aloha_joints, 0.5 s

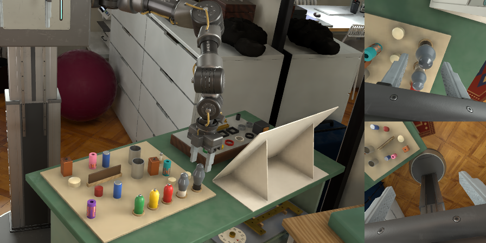R joints 130 11 -86 112 -84 41 -165, 383 -53 509, 0 0 -100, 0 -100 0, 110. L joints 91 44 -126 73 -57 11 53, 559 463 110, 0 0 -100, 93 36 0, 57. Torso joints 893. Base. Camera 1734 -133 925, -82 36 -46, 34 93 12
[1.590, 0.769, -2.197, 1.270, -0.987, 0.185, 0.922, 0.52, 2.276, 0.187, -1.503, 1.959, -1.461, 0.714, -2.875, 1.00, 0.893, 0.000, 0.000, 0.000]

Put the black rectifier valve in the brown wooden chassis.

[1.475, 0.726, -2.189, 1.164, -0.910, 0.183, 0.894, 0.52, 2.276, 0.187, -1.503, 1.960, -1.461, 0.714, -2.874, 1.00, 0.893, 0.000, 0.000, 0.000]
